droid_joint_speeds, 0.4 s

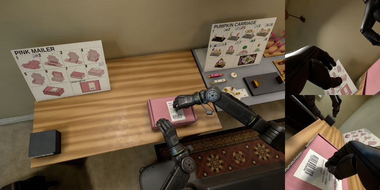R joints 23 28 -44 92 78 -55 -58, 441 -8 94, 4 26 -97, 12 96 26, 0, tips 11 38 101, 20 41 105, 3 41 105, -10 42 102, -23 43 92. L joints -21 12 -47 108 73 67 -94, 362 105 154, 79 37 -50, -54 0 -84, 27, tips 13 -19 104, 18 -59 105, 3 -59 105, -10 -60 102, -23 -62 92. Torso joints 809. Base. Camera 176 286 925, 41 -14 -90, -20 -98 6

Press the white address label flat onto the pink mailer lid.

[-0.03, -0.02, -0.01, -0.06, 0.01, 0.04, -0.07, 1.00, 0.000, 0.000, 0.000, 0.000, 0.003, 0.000, 0.000, 0.000, 0.000, 0.000, 0.000, 0.000, 0.000, 0.000, 0.000, 0.01, 0.05, 0.01, 0.05, 0.05, 0.00, -0.02, 0.66, 0.000, 0.000, 0.000, 0.000, 0.000, 0.000, 0.000, 0.000, 0.000, 0.000, 0.000, 0.000, 0.000, 0.000, 0.000, -0.001, 0.000, 0.000, 0.000]
